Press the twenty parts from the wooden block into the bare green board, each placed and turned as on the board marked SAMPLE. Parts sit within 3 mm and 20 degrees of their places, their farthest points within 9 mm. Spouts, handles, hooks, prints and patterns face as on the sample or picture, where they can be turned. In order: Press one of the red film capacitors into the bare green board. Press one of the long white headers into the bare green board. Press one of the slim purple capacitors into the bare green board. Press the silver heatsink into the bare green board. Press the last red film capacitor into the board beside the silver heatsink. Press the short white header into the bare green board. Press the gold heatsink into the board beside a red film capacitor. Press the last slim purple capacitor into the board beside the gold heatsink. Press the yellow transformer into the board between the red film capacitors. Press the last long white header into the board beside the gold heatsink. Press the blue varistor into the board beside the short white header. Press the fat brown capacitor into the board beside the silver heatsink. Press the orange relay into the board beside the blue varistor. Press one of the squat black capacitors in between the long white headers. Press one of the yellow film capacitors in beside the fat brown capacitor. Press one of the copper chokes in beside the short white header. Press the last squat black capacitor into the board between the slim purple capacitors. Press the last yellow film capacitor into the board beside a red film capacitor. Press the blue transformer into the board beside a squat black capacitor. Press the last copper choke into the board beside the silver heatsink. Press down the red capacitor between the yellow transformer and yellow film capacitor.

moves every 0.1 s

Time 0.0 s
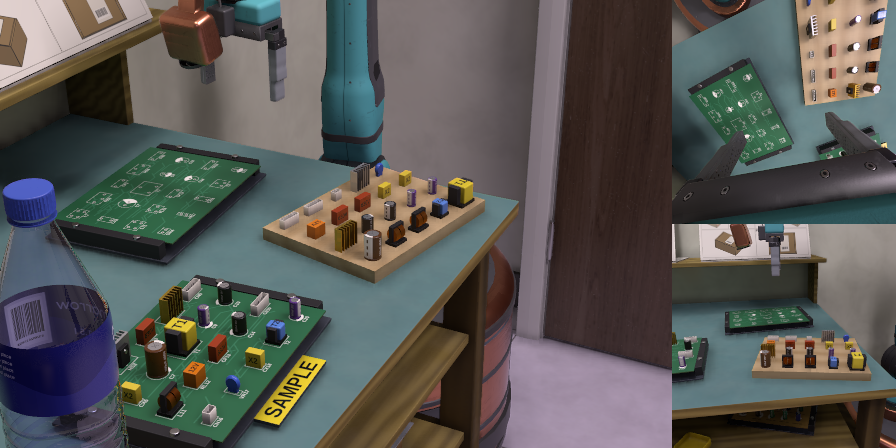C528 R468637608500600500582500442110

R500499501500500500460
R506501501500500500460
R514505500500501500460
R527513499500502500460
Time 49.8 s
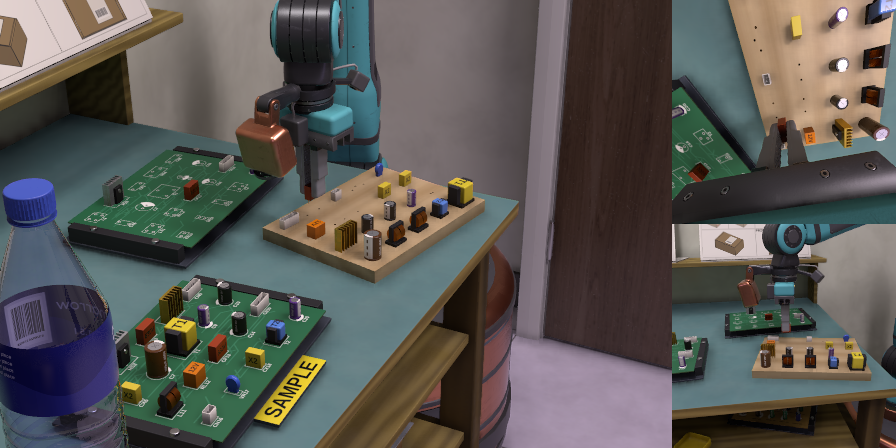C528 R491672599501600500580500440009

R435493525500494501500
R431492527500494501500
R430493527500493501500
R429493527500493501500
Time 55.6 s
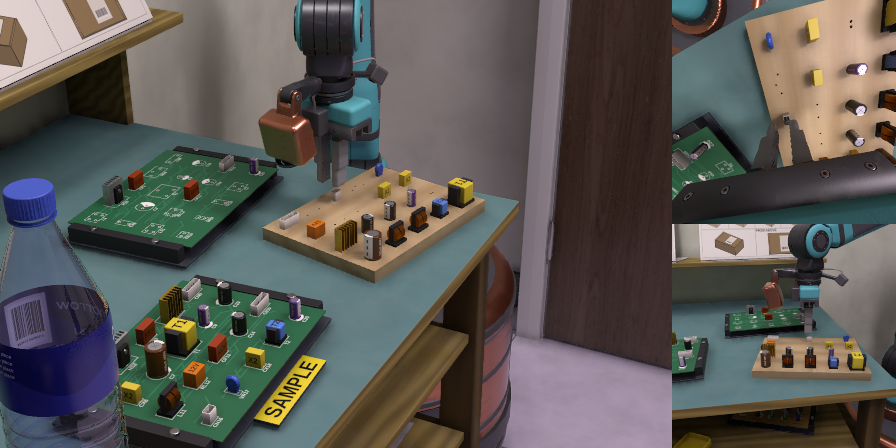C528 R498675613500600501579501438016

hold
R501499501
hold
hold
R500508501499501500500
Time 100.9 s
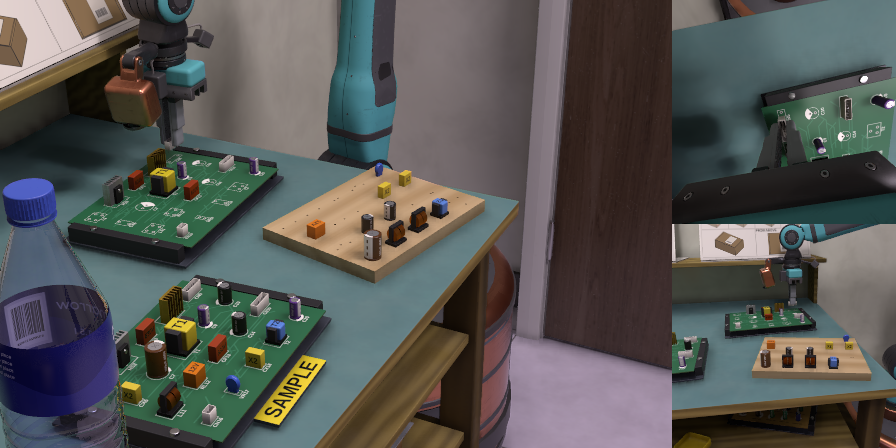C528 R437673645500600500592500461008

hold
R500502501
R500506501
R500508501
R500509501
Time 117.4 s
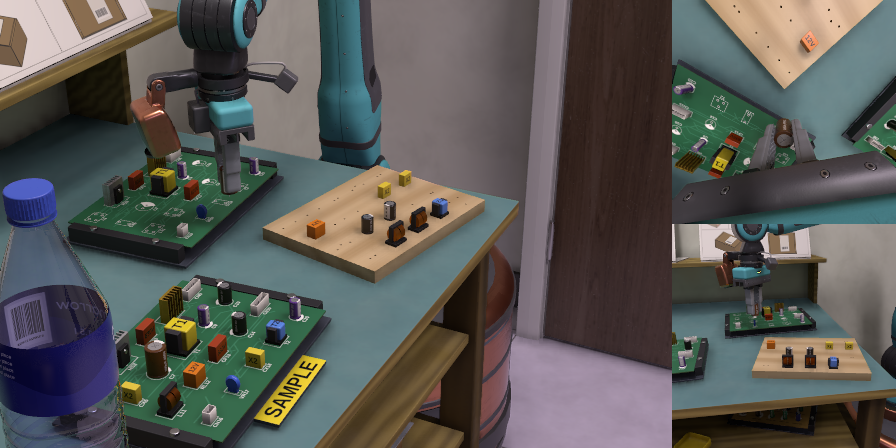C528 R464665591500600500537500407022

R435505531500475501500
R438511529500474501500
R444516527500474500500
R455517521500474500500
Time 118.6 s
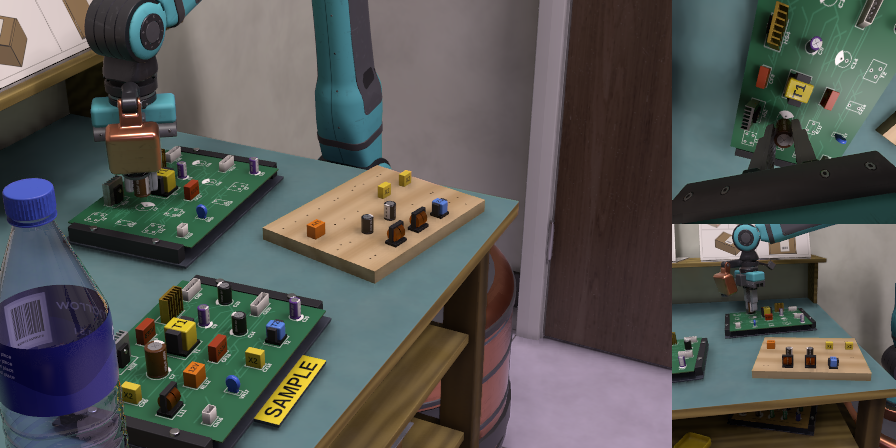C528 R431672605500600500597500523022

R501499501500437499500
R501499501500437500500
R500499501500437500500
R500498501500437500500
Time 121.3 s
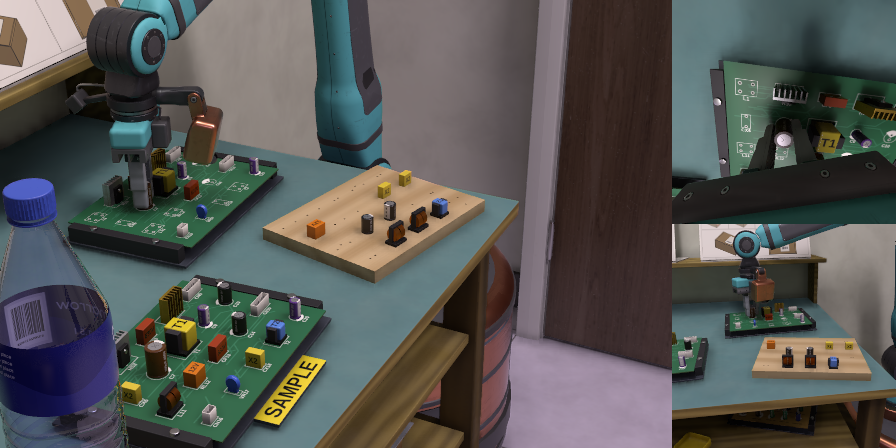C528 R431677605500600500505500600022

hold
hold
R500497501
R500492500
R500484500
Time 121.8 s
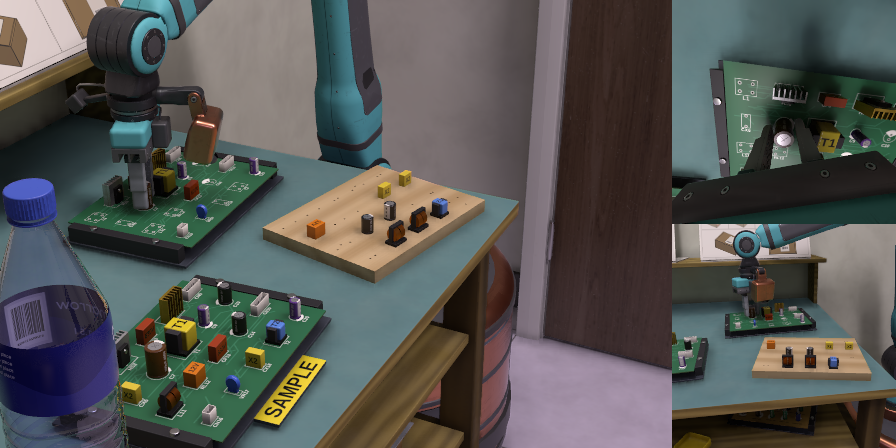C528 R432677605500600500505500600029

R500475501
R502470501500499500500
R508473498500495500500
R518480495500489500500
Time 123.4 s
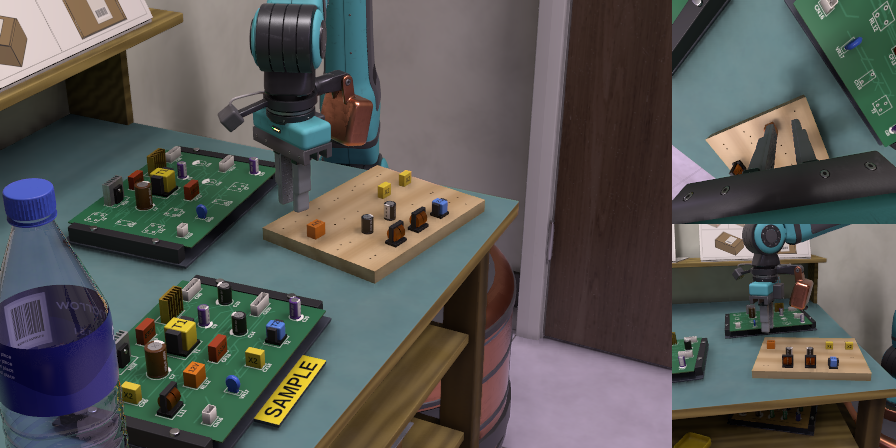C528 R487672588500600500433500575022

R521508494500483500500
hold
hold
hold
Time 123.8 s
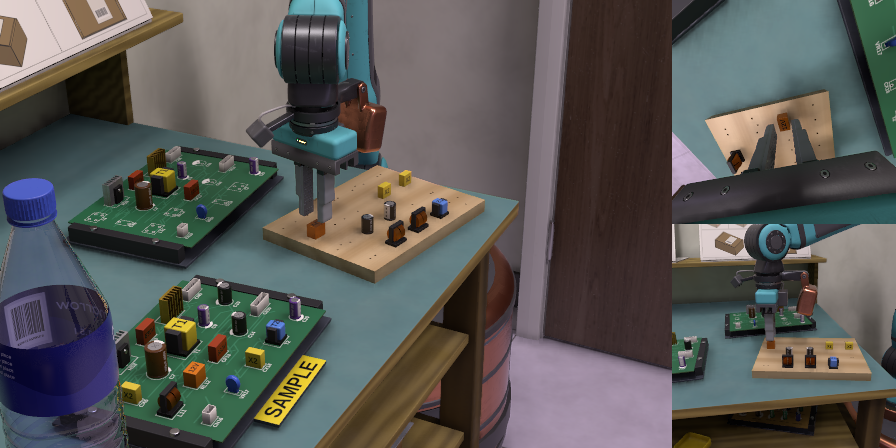C528 R493674586499600500423500564022

hold
R500505501
R500512501
R500515501
R500514502
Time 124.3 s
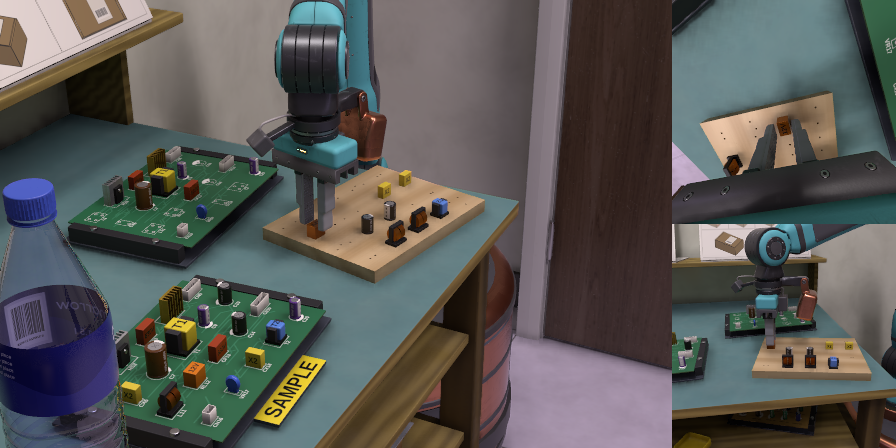C528 R493678586500600500423499564022

R500509502
hold
R499501501
hold
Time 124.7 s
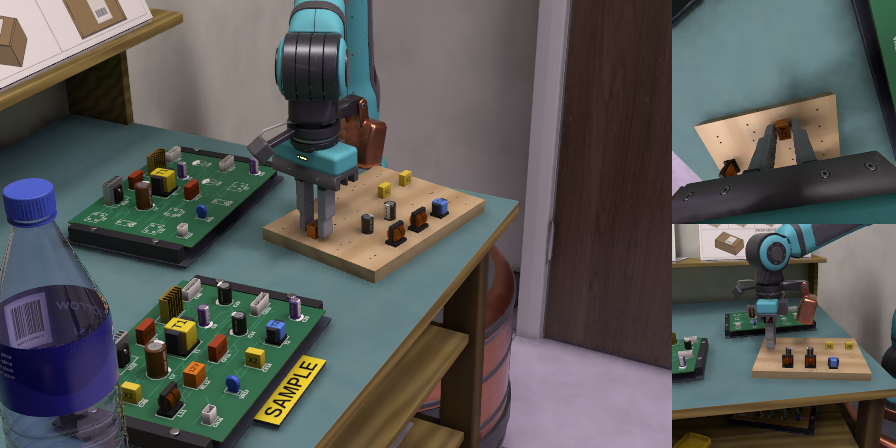C528 R493680586500600500423500564022

R500499501500500499478
R500499501
hold
hold
hold
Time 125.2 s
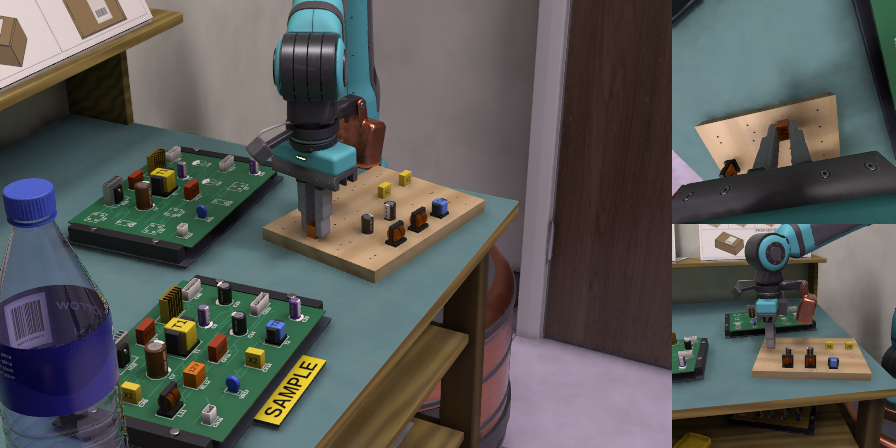C528 R493680586500600500423500564015

hold
R500495501
R500490501
R500483501
R498479502500501500500
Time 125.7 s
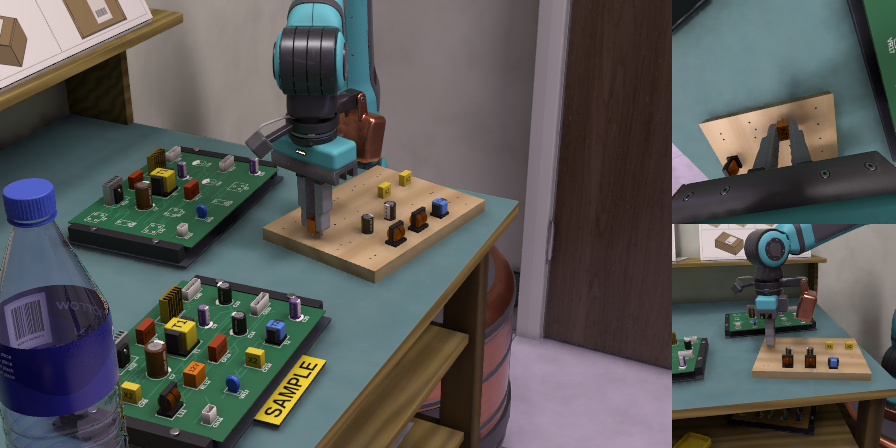C528 R493678586500600500423500564015

R491480504500506500500
R481483508500512500500
R465487512500518500500
R452489516500522501500
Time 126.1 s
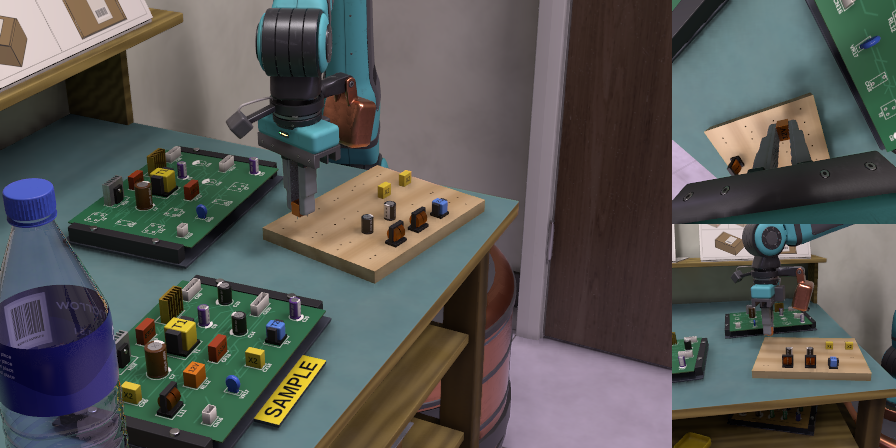C528 R488672588501600500430500572015

R440490519500524501500
R434491521500526501500
R431492522500526501500
R430493522500526501500
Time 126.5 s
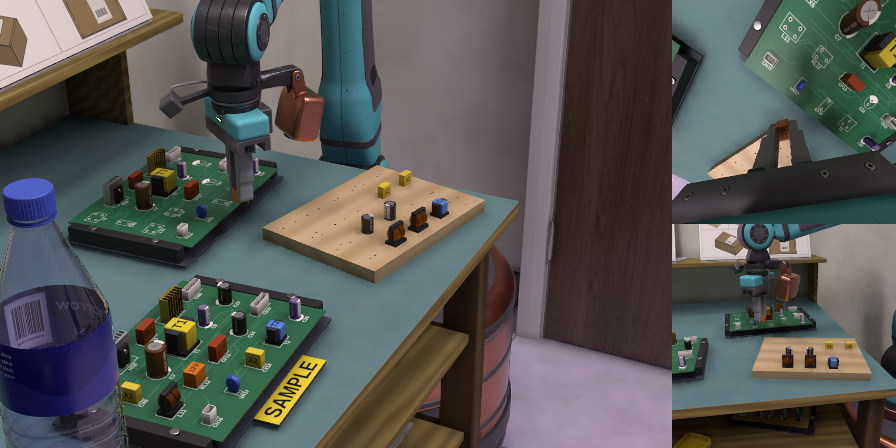C528 R464670594500600500456500590015

R433495521500526501500
R438498520500526501500
R452506516500526501500
R468512511500528501500
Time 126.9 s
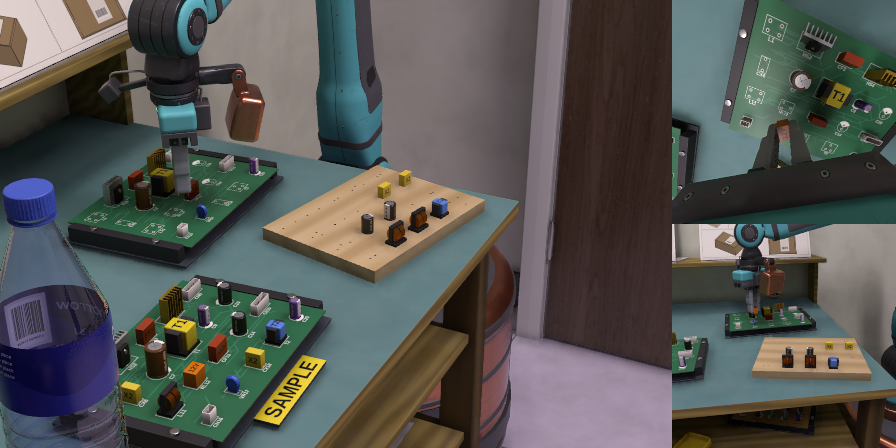C528 R445670599500600500484500599015

R483512506500540500500
R493507503500554500500
R499502501500565500500
R501499501500569500500
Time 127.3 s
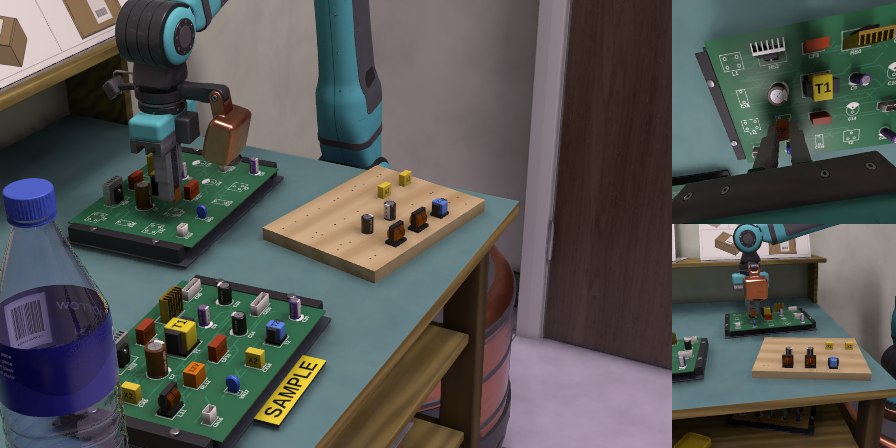C528 R442673600500600501543499590015

R501499501500570500500
R500499501499571500500
R500499501499571501500
R500499501500571501500
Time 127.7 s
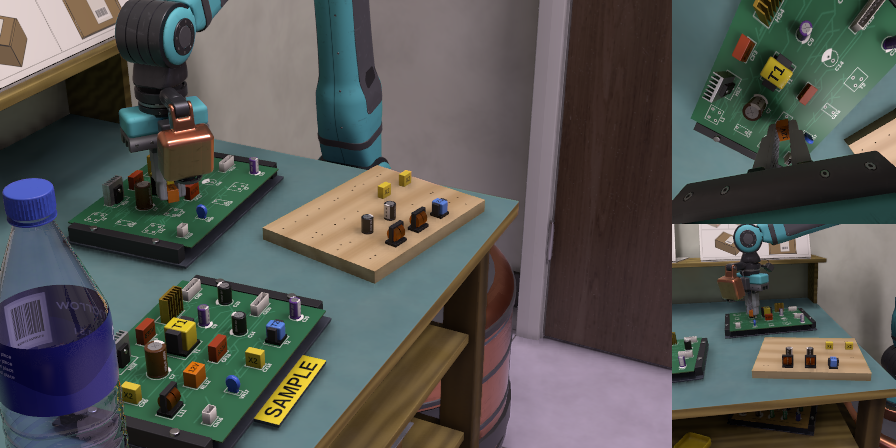C528 R442673600500600500595500532015

R501498501500571500500
R500499501500567500500
R500499501500549500500
R500499501
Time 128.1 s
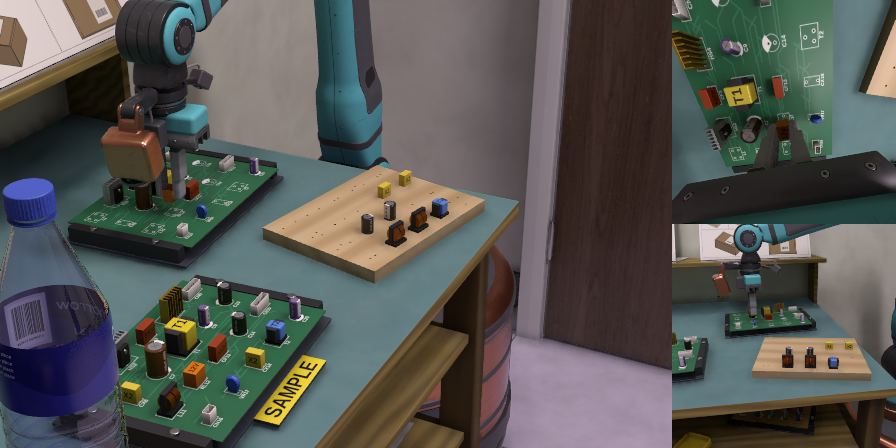C528 R442673600500600500595500468015

hold
R501498501500502500500
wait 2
R500499501
R500501500
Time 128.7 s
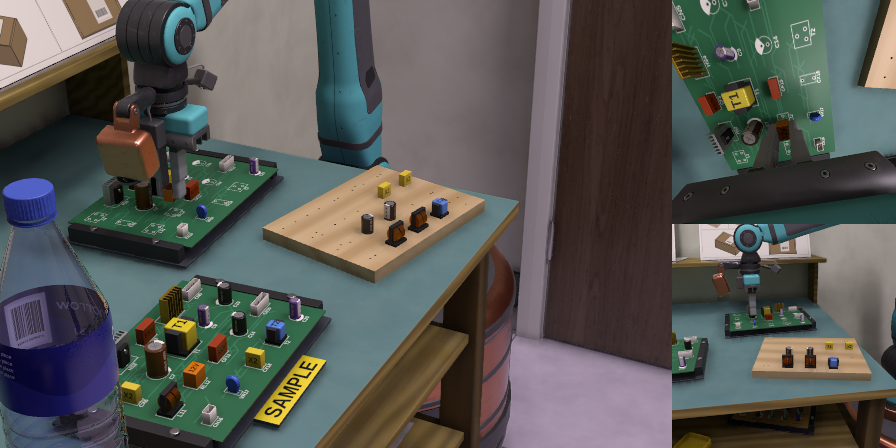C528 R442672600500600500592500461015

R500504500
R500507501
R500508501
R500508501
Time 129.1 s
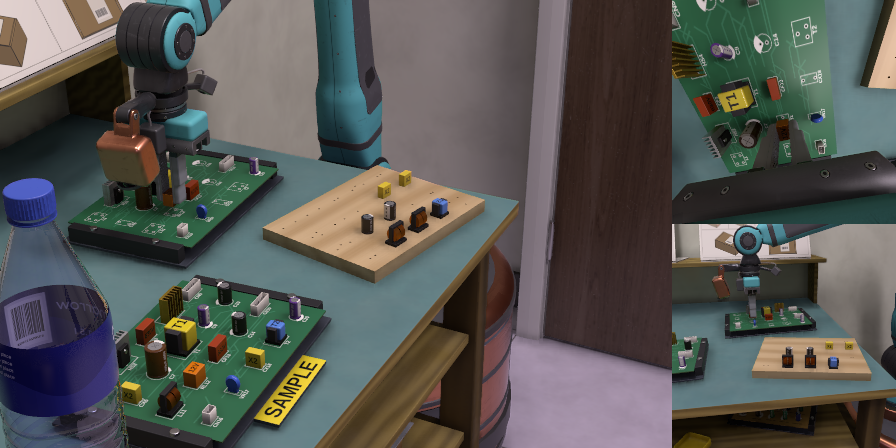C528 R442675600500600500592500461015

R501509501
R501509501
R501509501
R500509501
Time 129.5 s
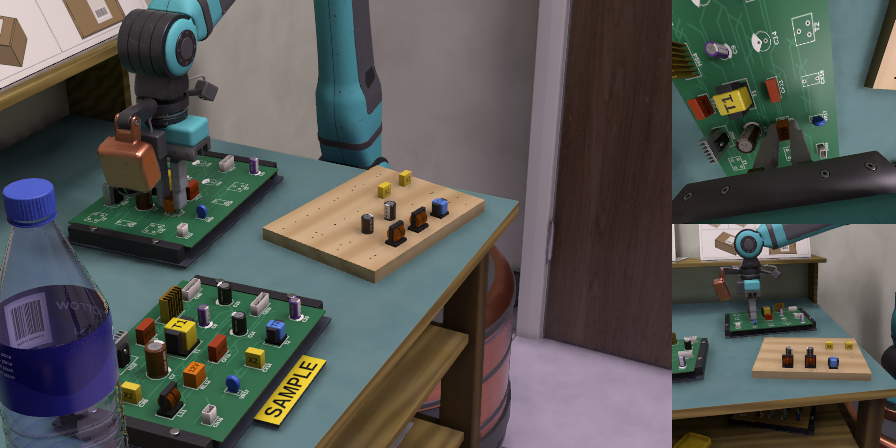C528 R442676600500600500592500461015

R500509501500500500500
hold
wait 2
R500504501
R500500501500500500510
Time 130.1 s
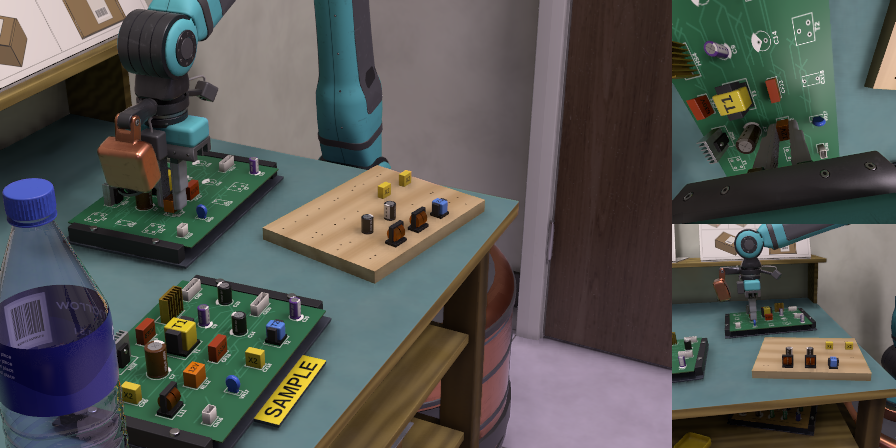C528 R442677600500600500592500461015

R500500501500500500507
R501496501
R501489502
R501485501
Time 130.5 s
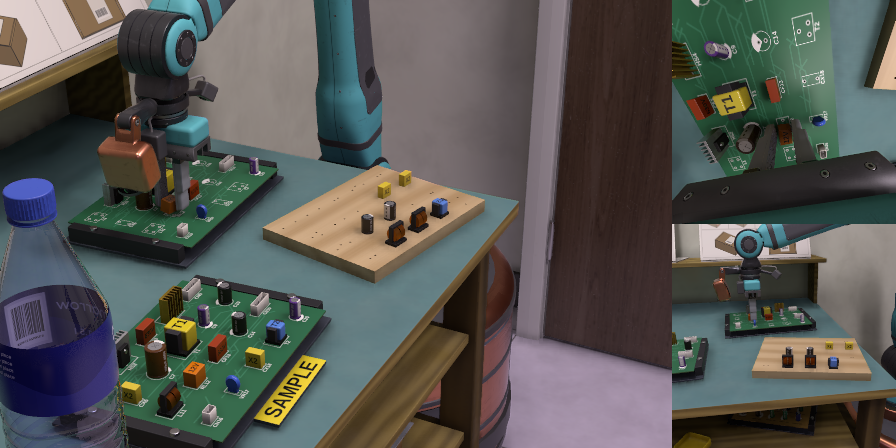C528 R442677600500600500592500461022

R500483501
R500485501
R500490501
R500494500
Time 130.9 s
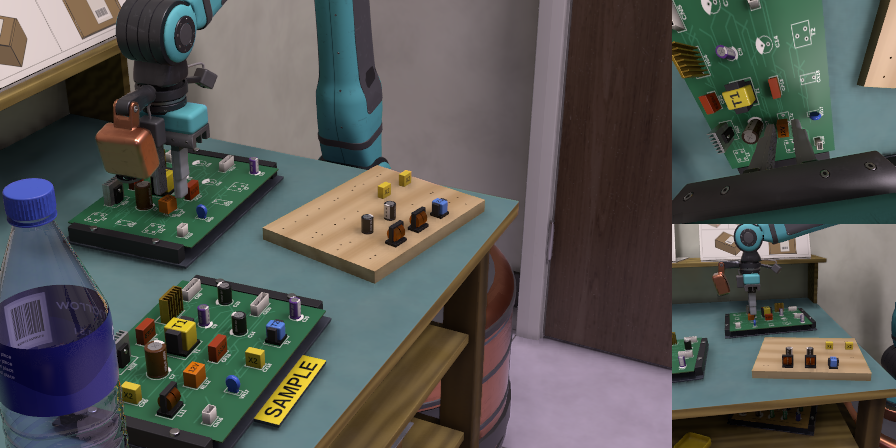C528 R442672600500600500592500461022

hold
R501498501500500500478
hold
hold
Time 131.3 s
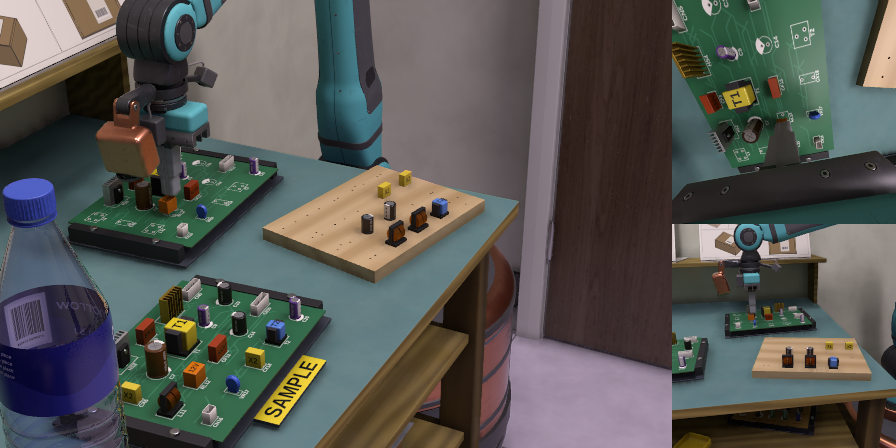C528 R442671600500600500592500461000

R500499501
hold
R500501500
R500504501
R500508501
R500511501
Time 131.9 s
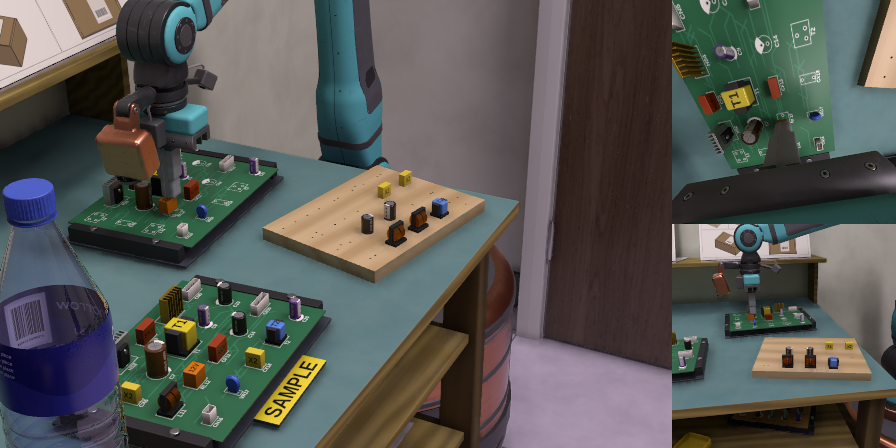C528 R442673600500600500592500461000

R500509501
hold
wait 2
R500511501
R500515501
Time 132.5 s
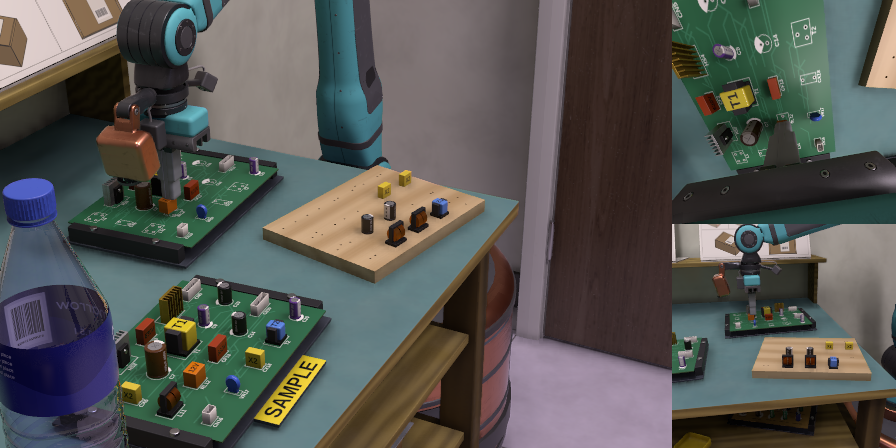C528 R442673600500600499592500461000

R500518501
R500521501
R500522501
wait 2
R500519501
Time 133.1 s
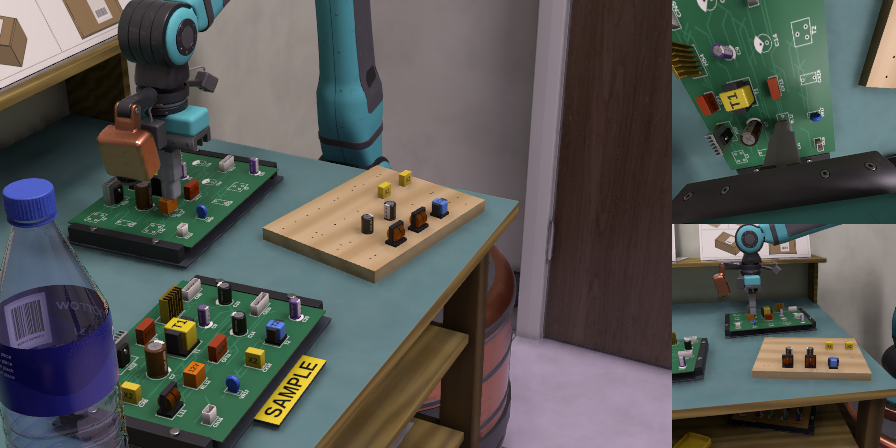C528 R442673600499600499592500461000

R500516501
R500520501
R500523501
R500524501
hold
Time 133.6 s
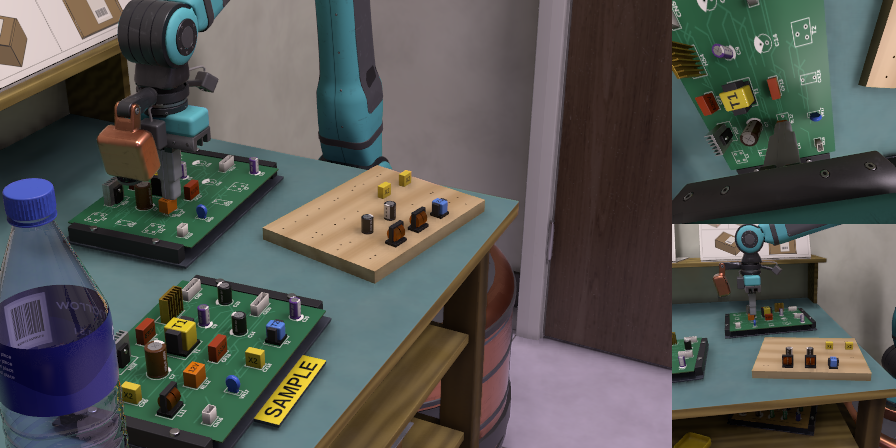C528 R442673600499600498592500461000

hold
R500519501
R500513501
R500508501
R500502501
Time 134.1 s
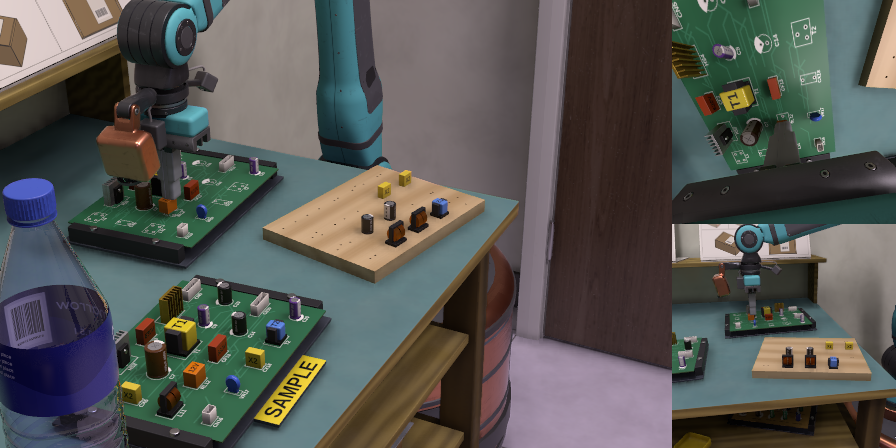C528 R442673600500600499592500461000

R500498501
R500494501
R499492500500503500500
R498489500500505500500
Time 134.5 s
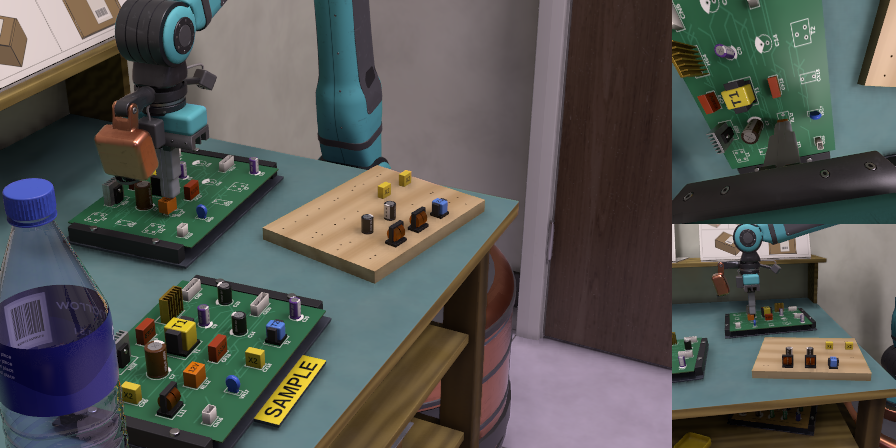C528 R442672600500600500591500459000

R497491498500509500500
R496494498500510500525
R497497498500508500500
hold
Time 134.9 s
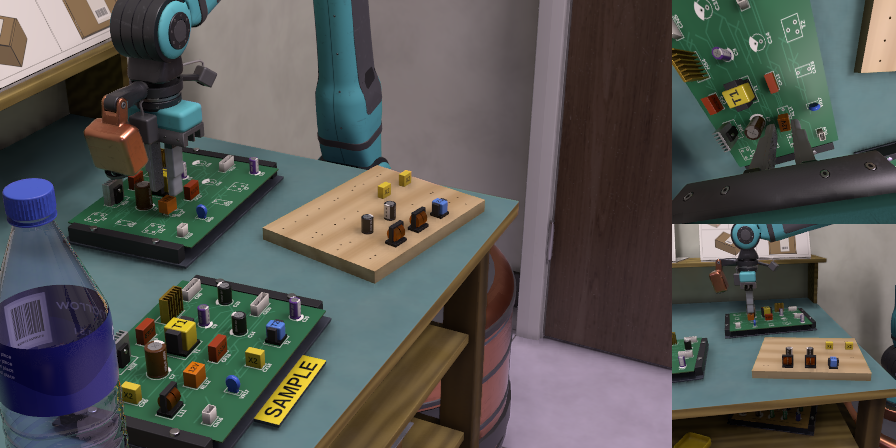C528 R441670599500600500587500451025

hold
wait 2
R500505501
R501512501500501500500
R501516501
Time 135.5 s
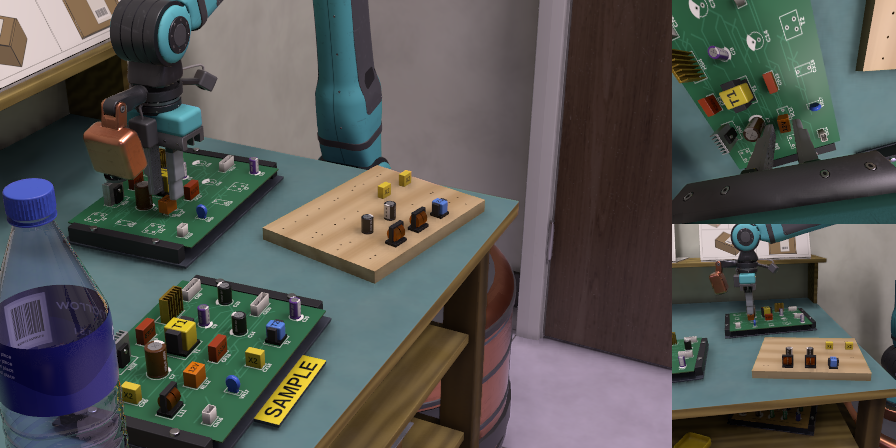C528 R441672599500600500587500450025

R501515501
R500510501
R500505500
hold
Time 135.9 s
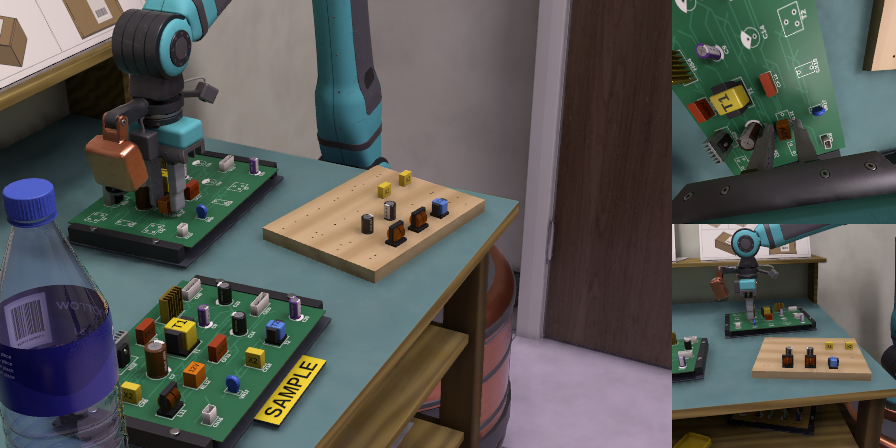C528 R441676599500600500586500450025

R500500501
R500499501500500500475
hold
hold
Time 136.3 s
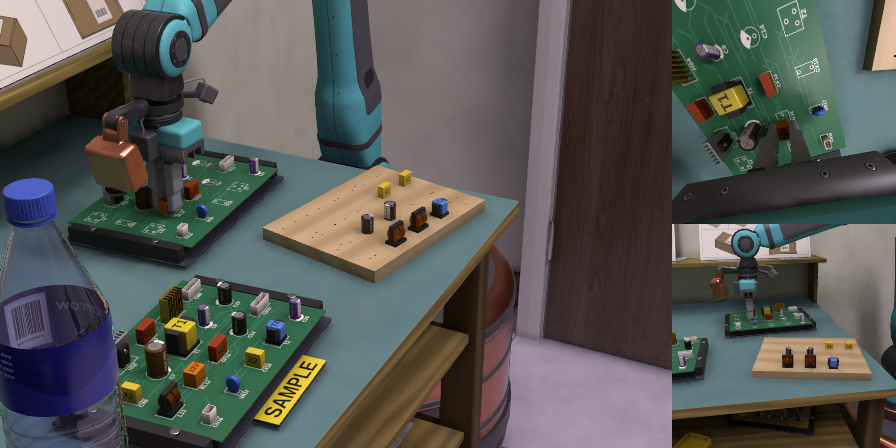C528 R441676599500600500586500450015

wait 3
R501496501
R501493502500499500500
R503491504500493500500
R505492506500487500500
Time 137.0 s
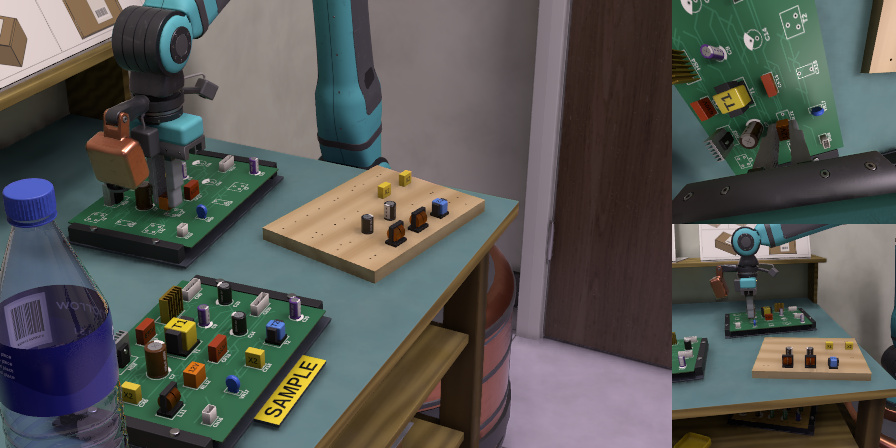C528 R441675599500600500588500453015

R505494505499488500500
hold
hold
R500499501500499500500
hold
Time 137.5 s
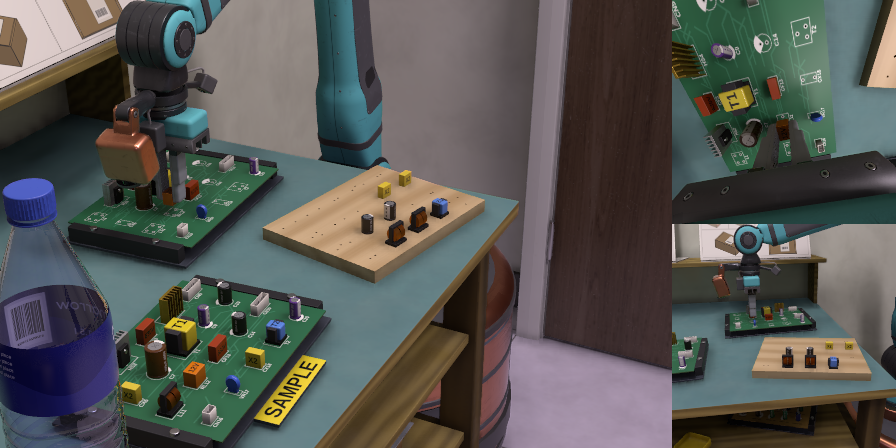C528 R442674600500600500592500461015

hold
hold
R501501501
R501504501
R501505501
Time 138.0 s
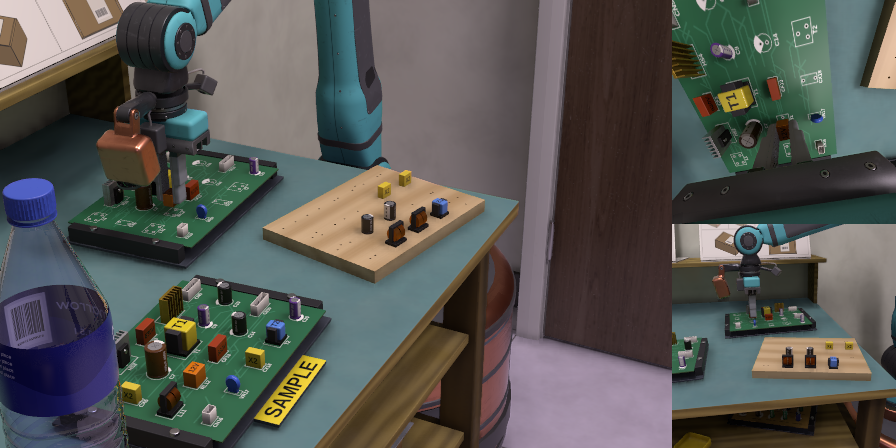C528 R442675600500600500592500461015

R500505501
R500505501
R500505501
hold
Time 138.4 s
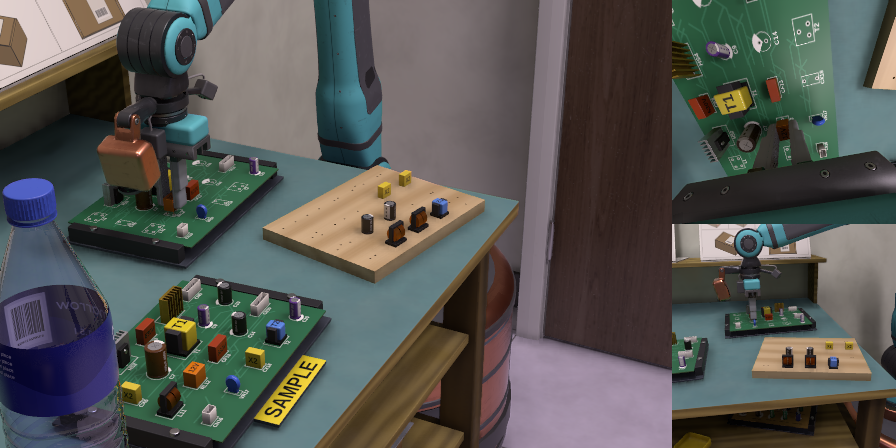C528 R442676600500600500592500461015

R500503501
hold
hold
R500505501
R500508501
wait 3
R501508502502500499500
